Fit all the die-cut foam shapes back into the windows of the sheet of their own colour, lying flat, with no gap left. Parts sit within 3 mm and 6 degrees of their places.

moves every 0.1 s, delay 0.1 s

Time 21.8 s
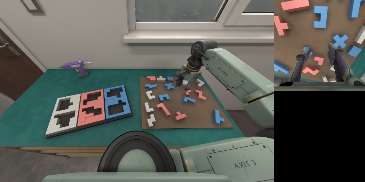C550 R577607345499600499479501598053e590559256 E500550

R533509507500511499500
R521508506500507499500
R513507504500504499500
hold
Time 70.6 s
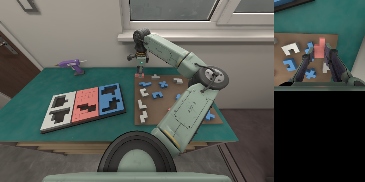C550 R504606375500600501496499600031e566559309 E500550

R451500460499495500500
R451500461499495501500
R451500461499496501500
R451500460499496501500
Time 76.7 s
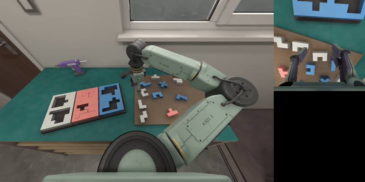C550 R506608345499600499469500595075e579561292 E500550

R529510512
R519509508
R511506505
R505503502
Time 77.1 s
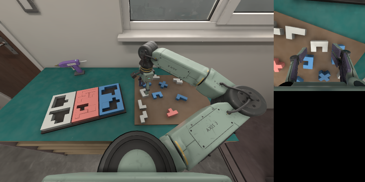C550 R515612349500600500468500595075e581564288 E500550

R502501501500500500500
hold
hold
R497507499
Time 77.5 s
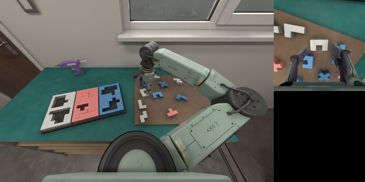C550 R516612349500600500468500595075e582564288 E500550

R496513498
R497517498
R499515499
R499512499
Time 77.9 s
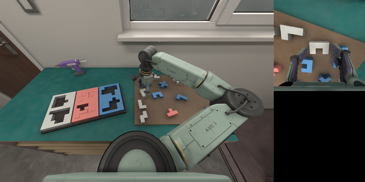C550 R515618348500600500468500595075e582567288 E500550

R500509500
hold
R500502500
hold
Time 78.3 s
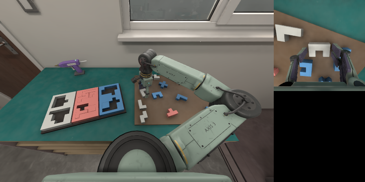C550 R515620348500600500468500595075e582568288 E500550

R500500500500500500474
hold
hold
hold
hold
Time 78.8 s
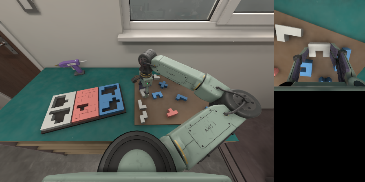C550 R515620348500600500468500595062e582568288 E500550

hold
hold
hold
hold
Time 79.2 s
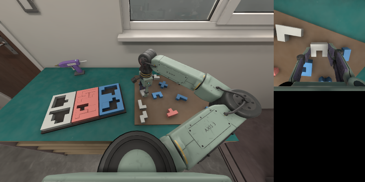C550 R515620348500600500468500595051e582568288 E500550

hold
R500492500500500500497
R499484500
R496477499500502500496
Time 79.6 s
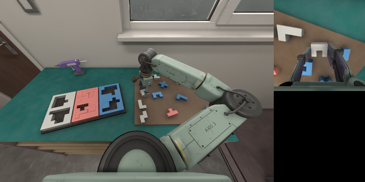C550 R515618348500600500468500595049e582568288 E500550

R491478497500504500490
R480479494500508500505
R468483490500512501500
R455487486500517501505
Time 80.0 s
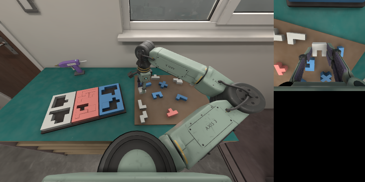C550 R509609347500600500475500597045e580562290 E500550

R446491483499521502500
R440495481499523502500
R437499480500525503500
R435500479500526503500
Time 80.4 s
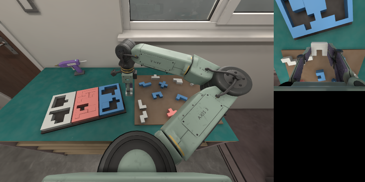C550 R483606339498600501509499600048e568552303 E500550

R435500480500526503500
R435500480500526503500e455492536
R448501484500521502500e461501531
R472500491500511502500
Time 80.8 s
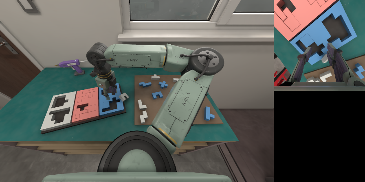C550 R458606331496600503543500590048e551547317 E500550

R492500498
hold
hold
hold
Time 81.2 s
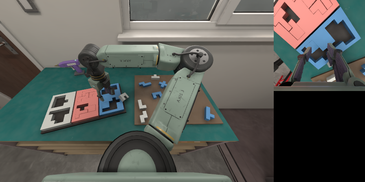C550 R456606330494600503545500589048e550547318 E500550

R501498500500500501500
R504496501499501502528
R509495503498501505500
R515495505497502508500
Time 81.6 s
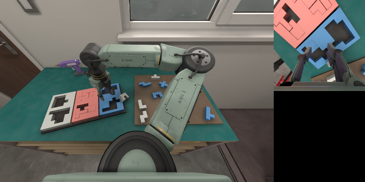C550 R458605331491600502546502589052e553549317 E500550

R522496506495503511500
R526496507494503514500
R530497509493504517500
R532498510493504518500
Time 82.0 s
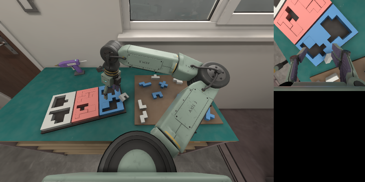C550 R466603333475597496548516586076e564557310 E500550

R533501510494504518500
R532504510494504518500
R530507509494504517500
R527510509495504515500
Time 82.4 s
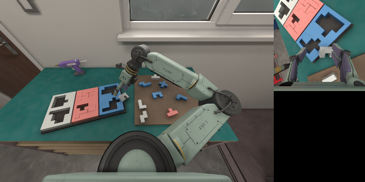C550 R480604337451586490546536581076e579575295 E500550

R522512506497503512500
R516513505498502509500
R511512503498501506500
R506508502499501503500
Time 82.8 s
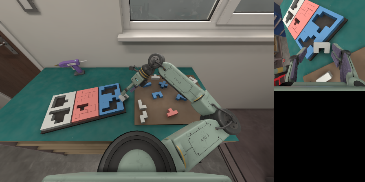C550 R488609340436576488542547578076e584593282 E500550

R503505501
hold
hold
hold
R494505500496499497500
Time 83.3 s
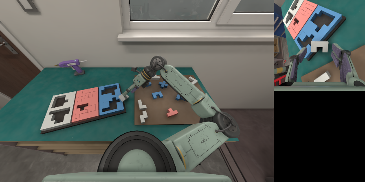C550 R489611340435575488542548577076e584594281 E500550

R489511500494498495500
R487515500495497496500
R489514499497499498500
R492510498
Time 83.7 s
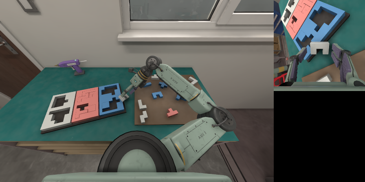C550 R485615340439577482542551575076e582593287 E500550

R494507498
hold
hold
R500500500
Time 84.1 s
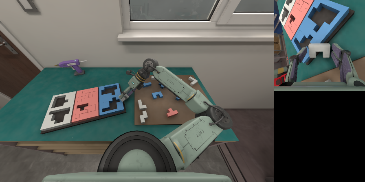C550 R483617339440577481543551575076e581593288 E500550

R500500500500500500472
hold
hold
hold
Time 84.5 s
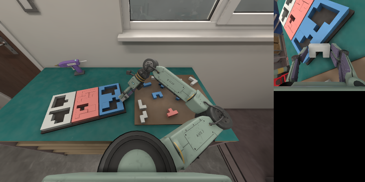C550 R483617339440577481543551575064e581593288 E500550

hold
hold
hold
hold
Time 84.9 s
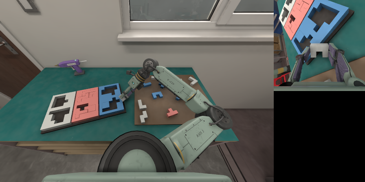C550 R483617339440577482543551575051e581593288 E500550

hold
hold
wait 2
R500491500
R499482499
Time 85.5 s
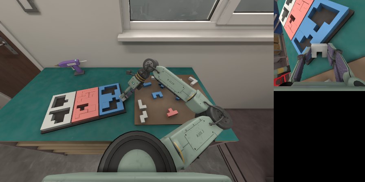C550 R483617339440577481543551575049e581593288 E500550

R496475499500500499500
R491474497501502498500
R481477495502504496500
R470482491502507494500
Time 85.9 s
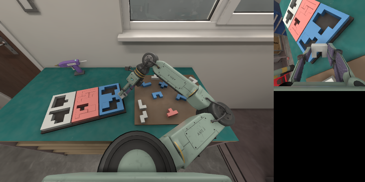C550 R481607339441579484545549574049e581585291 E500550

R458487487502509492500
R449490484503511490500
R443495483503513489500
R439499481503514488500
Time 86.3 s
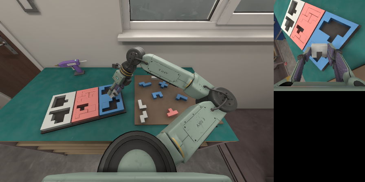C550 R466603334448585492558542570049e576572299 E500550

R438501481502514487500e441441543
R438501481502514487500e428447542
R438501482501514487500e418470545
R438501481501514487500e409490544
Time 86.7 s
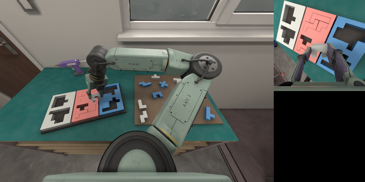C550 R438602326467594505579525556049e544546321 E500550

R438503481500515487500e404501537
R439505481499514488500e403504525
R444508482499513488500e410506514
R449511484499512489500e419504504
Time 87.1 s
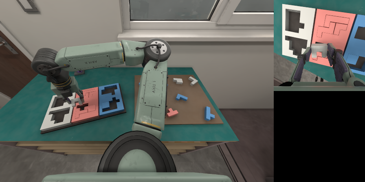C550 R413604318486599508592509539049e505547333 E500550

R460513487499509492500
R468512490499507494500
R480511494499505496500
R488508497
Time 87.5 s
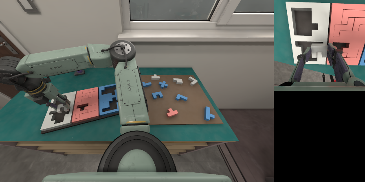C550 R398608314499600508596499528049e487548332 E500550

R495505499500501500500
hold
hold
R500504500
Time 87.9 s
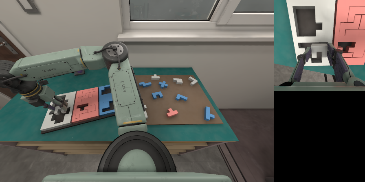C550 R395610313500600507597498525049e482549331 E500550

R500507500501500501500
R500508500
R500507500
R500505499
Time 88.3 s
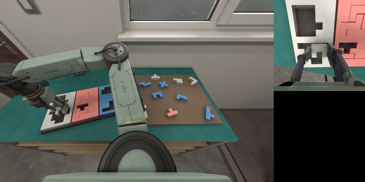C550 R395613313500600508597498525049e483550331 E500550

R501502499499500499500
R500502500495500498500
R500504502491500498500
R499507502491500498500
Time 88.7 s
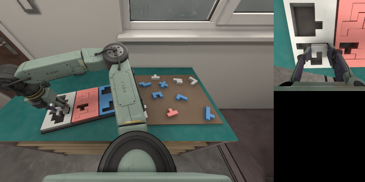C550 R395614313501600504597498525049e482552332 E500550

R499507503494500498500
R499505502497500499500
R500502501
hold
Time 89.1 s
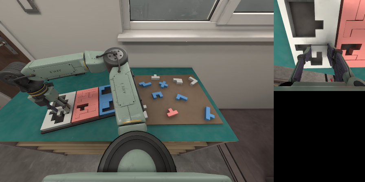C550 R395616313503600496597498526049e482555333 E500550

hold
R500500501500500500524
hold
hold
